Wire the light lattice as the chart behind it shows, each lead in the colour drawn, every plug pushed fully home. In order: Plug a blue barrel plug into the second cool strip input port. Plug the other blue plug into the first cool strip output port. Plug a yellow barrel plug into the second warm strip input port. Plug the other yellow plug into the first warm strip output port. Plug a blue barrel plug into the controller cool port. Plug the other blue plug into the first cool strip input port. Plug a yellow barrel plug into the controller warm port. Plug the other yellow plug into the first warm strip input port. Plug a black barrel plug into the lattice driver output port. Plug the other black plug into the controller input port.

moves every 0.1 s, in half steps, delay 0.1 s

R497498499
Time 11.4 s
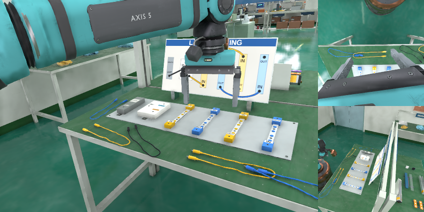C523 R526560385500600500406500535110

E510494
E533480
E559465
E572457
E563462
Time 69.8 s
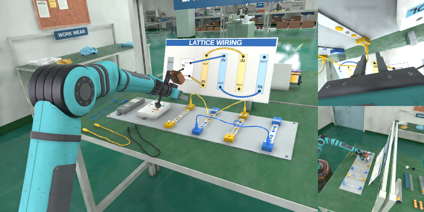C523 R518609533565553554436500577029

R379490563496492505500
R378494564496492505503
R379496564497490503500
R380498564497490503500
R380498566497490503500
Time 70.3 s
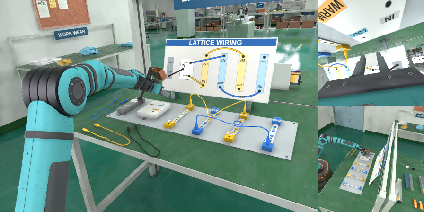C523 R496608545560556556432500573032

R380498565499492504503
R381498565497492506500
R381500565496492504500
R382498566496490504500
R380498566497490503503
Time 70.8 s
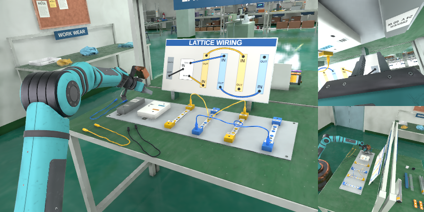C523 R472609559556559558428500569035

R380500566498490504500
R382504564498492504500
R383512564497492503500
R391522558497492503500
R407532551497492503500
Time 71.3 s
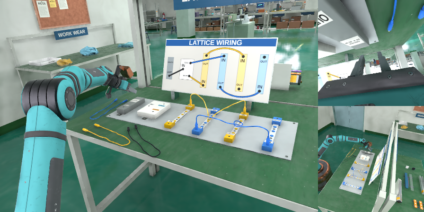C523 R448610573551562560424500565038

R428538539498494504503
R452540526
R470534514
R487518506500498500500
hold
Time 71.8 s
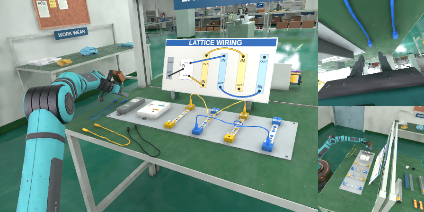C523 R435618580548563561422500562041

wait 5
R502496496
hold
hold
R503496498
hold
hold
R500504500500502500479
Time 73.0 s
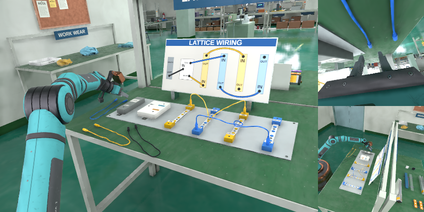C523 R435619580548564561421500562041

R500512500502504499500
R500524503
R501530502503504500500
R500528500
R500524497
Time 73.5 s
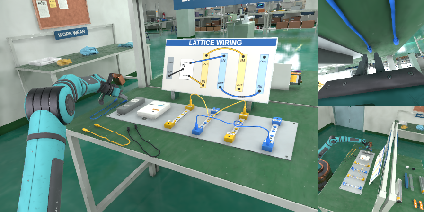C523 R435623580549563560423500563020

R500516497
R500510497
hold
hold
hold
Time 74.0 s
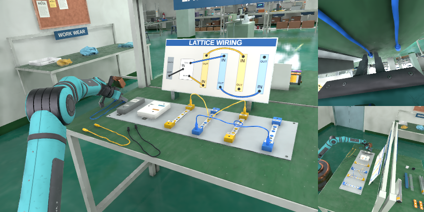C523 R435627580549563560423500564020

R500496497500500500480
hold
hold
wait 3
R505482496498494501500
R506468495498486501500
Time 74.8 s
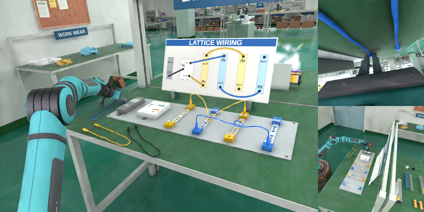C523 R434627580549563560423500564010

R506458495498472501500
R505456494497462502500
R505460494497454502500
R506462494495450503500
R509462491495448503500
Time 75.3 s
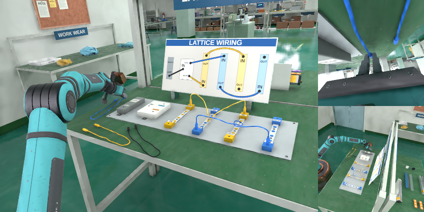C523 R435620580535565568411500545010

R510464489495448503500
R511464485494448502500
R516468483494448502500
R519472482492448502500
R521472479492448501500
